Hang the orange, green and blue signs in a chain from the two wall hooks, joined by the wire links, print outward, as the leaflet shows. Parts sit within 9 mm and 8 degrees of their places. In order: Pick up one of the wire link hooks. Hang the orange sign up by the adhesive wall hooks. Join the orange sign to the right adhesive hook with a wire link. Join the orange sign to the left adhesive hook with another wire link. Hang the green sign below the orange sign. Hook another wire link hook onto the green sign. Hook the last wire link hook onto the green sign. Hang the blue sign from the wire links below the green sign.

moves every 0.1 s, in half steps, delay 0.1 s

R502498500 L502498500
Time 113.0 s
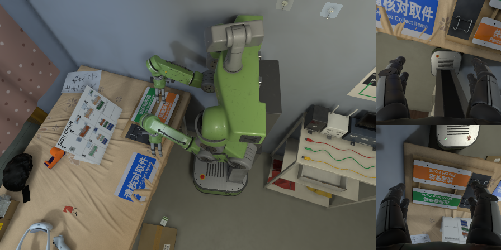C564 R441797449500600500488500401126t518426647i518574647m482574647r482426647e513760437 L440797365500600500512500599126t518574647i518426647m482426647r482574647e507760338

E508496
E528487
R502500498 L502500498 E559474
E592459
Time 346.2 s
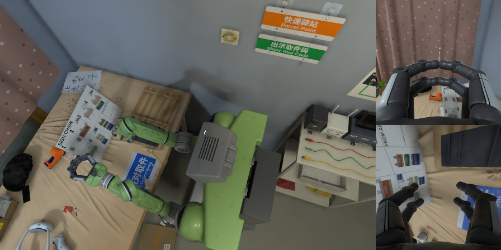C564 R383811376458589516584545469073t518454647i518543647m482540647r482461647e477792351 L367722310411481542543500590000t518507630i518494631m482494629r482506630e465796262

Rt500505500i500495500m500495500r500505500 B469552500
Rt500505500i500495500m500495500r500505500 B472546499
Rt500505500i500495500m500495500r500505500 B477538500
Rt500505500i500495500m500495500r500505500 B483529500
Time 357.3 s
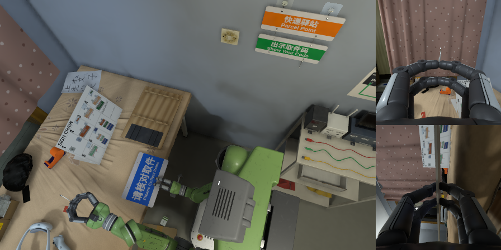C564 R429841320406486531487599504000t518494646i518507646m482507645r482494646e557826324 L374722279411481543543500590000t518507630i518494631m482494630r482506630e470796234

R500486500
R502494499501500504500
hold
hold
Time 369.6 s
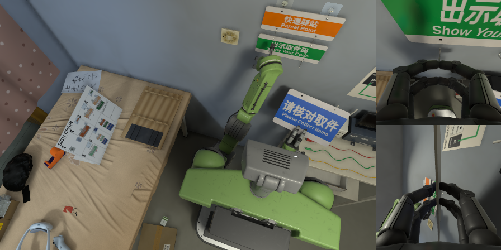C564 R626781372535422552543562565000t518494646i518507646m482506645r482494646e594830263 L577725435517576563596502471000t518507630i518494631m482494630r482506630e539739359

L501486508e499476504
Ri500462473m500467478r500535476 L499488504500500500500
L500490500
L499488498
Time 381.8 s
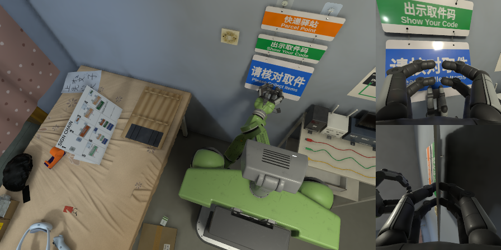C564 R594767425515407533533536587000t518494646i518507646m482507645r482494646e592818328 L589743412554489584584500446010t518513630i518487631m482487630r482513631e520811328

R502504506503500497500
R504504505503500497500
R503502503506500498500i500462472m500467479
R503502501
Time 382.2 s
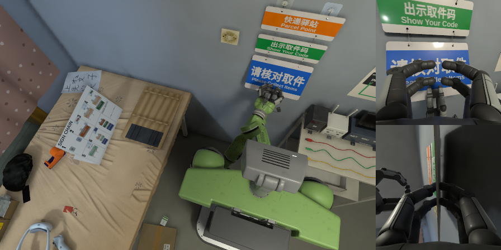C564 R595769426513406530533533588000t518494646i518507646m482507645r482494646e593816331 L589743412554489584584500446010t518513630i518487631m482487630r482513631e520811328

hold
hold
hold
hold
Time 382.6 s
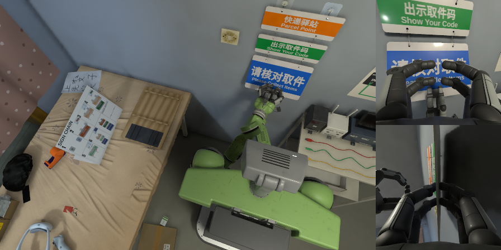C564 R595769426513405530533533588000t518494646i518507646m482507645r482494646e593815331 L589743412554489584584500446010t518513630i518487631m482487630r482513631e520811328

R499498498
R500500500 L493500505
R501500504504500499500 L478504516498500501500
R503500508 L458508532496498501500
R503502509506500498500 L443510548497496503500
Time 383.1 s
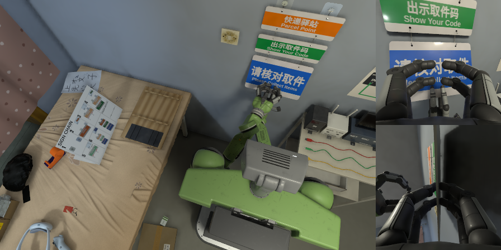C564 R595769427513405528534531589000t518494646i518507646m482507645r482494646e593814334 L584744415553490584584500446010t518513630i518487631m482487630r482513631e518811328

R502502506t500514493i500479489m500482492r500519490 L431514558495494504500
Rt500501500i500499500m500499500r500501500 L426514560495494504500
Rt500499500i500501500m500501500r500499500 L422514561494494502500
Rt500499500i500501500r500499500 L422514563494494502500
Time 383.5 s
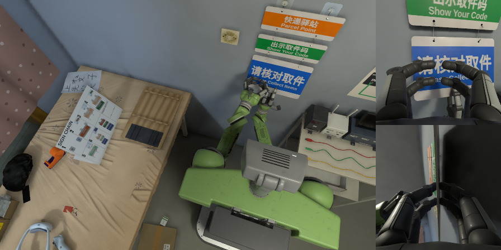C564 R595770428512404527534529589000t518493647i518508647m482508646r482492647e593812336 L569747429550494586586500450010t518513630i518487631m482487630r482513631e514810331

R501498497496500501500t500498499i500501499m500501499r500499499 L426514560495494504500
R502500499491500503500t500498499i500502499m500502499r500498499 L434514555495494504500
R503502501485500505500t500491499i500509499m500509500r500491499 L448510544495494504500
R503504501483498506500t500486500i500514500m500516500r500485500 L463506528
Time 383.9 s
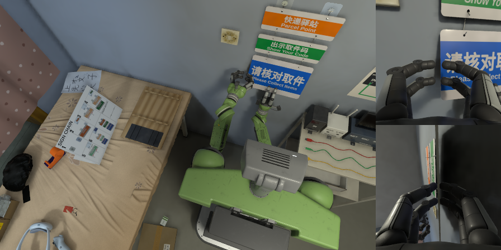C564 R596770429514407533533536587006t518489646i518511646m482511645r482489646e593815333 L555750441547499588588500453010t518513630i518487631m482487630r482513631e510808336

R503504501481498507500t500484501i500516501m500518501r500483501 L477502514
R504504501479500507500m500511501 L491500505500498500500
R504504501479500507500
R503504501479498507500t500498500
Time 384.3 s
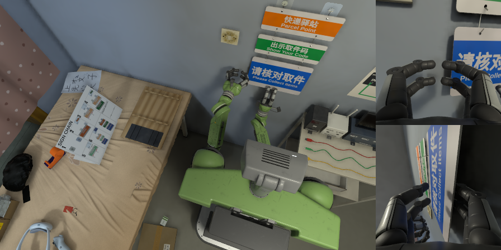C564 R596771430518413546530549581037t518473647i518527647m482527646r482473646e592819325 L552751443546500589589500454010t518513630i518487631m482487630r482513631e510808337

R503504501481498507500i500501500m500501500
R503504503481500507500
R503504503481500507500
R503508501483500506500
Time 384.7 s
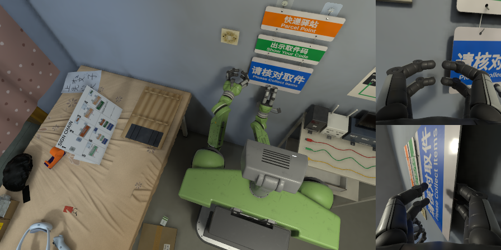C564 R597773432522421558527562574039t518473647i518527647m482528647r482473646e592822319 L552751443546500589589500454010t518513630i518487631m482487630r482513631e510808337

R502514499489500504500
R502520499
R502526499
R501528497
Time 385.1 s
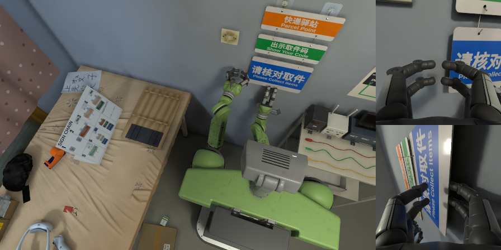C564 R597777432523425562526566571039t518473647i518527647m482528646r482473646e592823317 L552751443546500589589500454010t518513630i518487631m482487630r482513631e510808337

R499524490
R493522479
R486520460500500500500
R479520440
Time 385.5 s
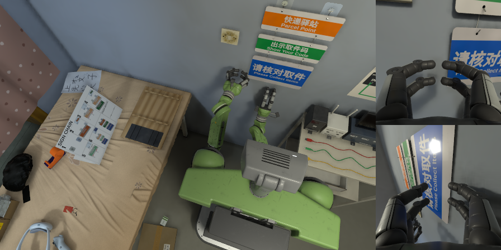C564 R596782428523425562526566570039t518473647i518527647m482528647r482473646e592825313 L552751443546500589589500454010t518513630i518487631m482487630r482513631e510808337

R473520423
R469524411
R468524407
R469522411
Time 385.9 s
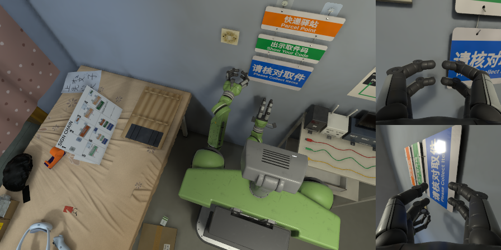C564 R590787411523425563526567570039t518473647i518527647m482528646r482473646e593829297 L552751443546500589589500454010t518513630i518487631m482487630r482513631e510808337

R474516426
R482512447
R489508468
R495502485
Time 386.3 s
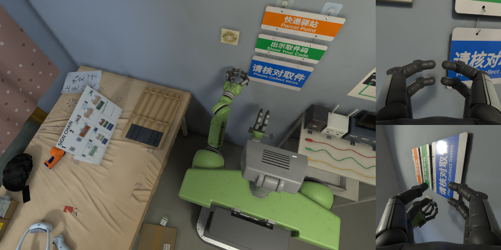C564 R585790399523425562526566570039t518473647i518527647m482528646r482473646e595831287 L552751443546500589589500454010t518513630i518487631m482487630r482513631e510808337

hold
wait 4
L501498496
hold
hold
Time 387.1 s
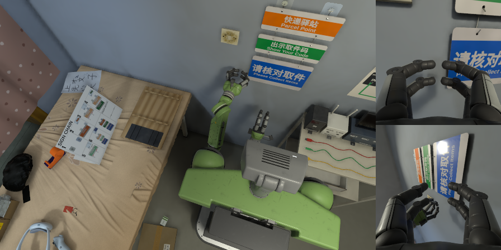C564 R585790399523425562526566571039t518473647i518527647m482528646r482473646e595831287 L552751443546500589589500454010t518513630i518487631m482487630r482513631e510808337

hold
L492498484t500506500i500494500m500494500r500506500
L482498468t500512501i500488500m500488500r500512500
L468498452t500514501i500486500m500486500r500514500
L460498440
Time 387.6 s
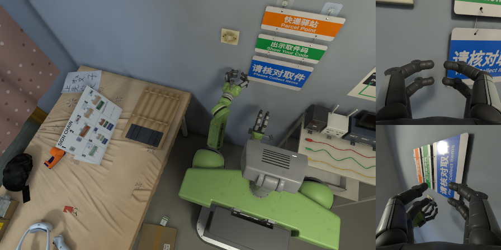C564 R585790399523425562526566571039t518473647i518527647m482528646r482473646e595831287 L550751439546500589589500454025t518521631i518480631m482480630r482520631e508809332

L455498431t500504500
L454498429e483512445
L458498434e487510450
Re500502500 L464500445e492508458
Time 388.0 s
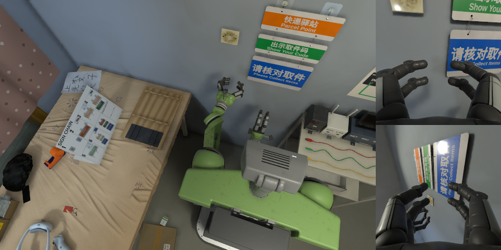C564 R585790399523425562526566571039t518473647i518527647m482528646r482473646e595831287 L540751425546499589589500454039t518528631i518472631m482473630r482528631e504812321

L473500461
L484500472
L493498486
hold
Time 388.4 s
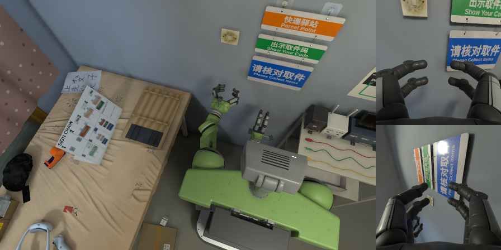C564 R585790399523425562526566571039t518473647i518527647m482528646r482473646e595831287 L535751417546500589589500454039t518528631i518472631m482472630r482528631e504813315

L499498498
hold
hold
hold
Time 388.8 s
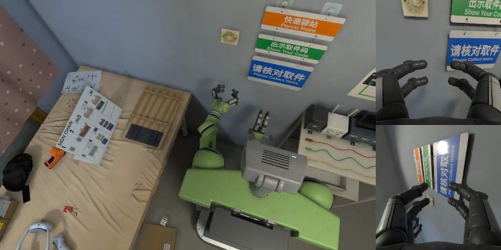C564 R585790399523425562526566571039t518473647i518527647m482528646r482473646e595831287 L535751417546500589589500454039t518528631i518472631m482472630r482528631e504813316

hold
hold
hold
hold
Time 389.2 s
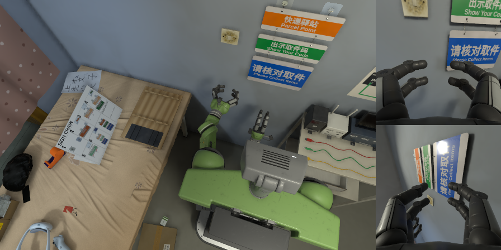C564 R585790399523425562526566571039t518473647i518527647m482528646r482473646e595831287 L535751417546500589589500454039t518528631i518472631m482472630r482528631e504813316

hold
hold
hold
hold
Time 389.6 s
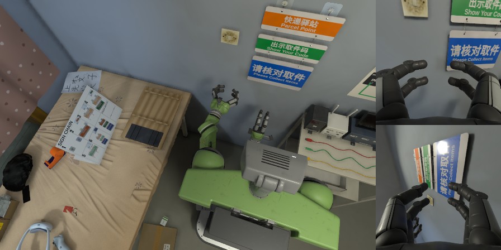C564 R585790399523425562526566571039t518473647i518527647m482528646r482473646e595831287 L535751417546500589589500454039t518528631i518472631m482472630r482528631e504813316

done
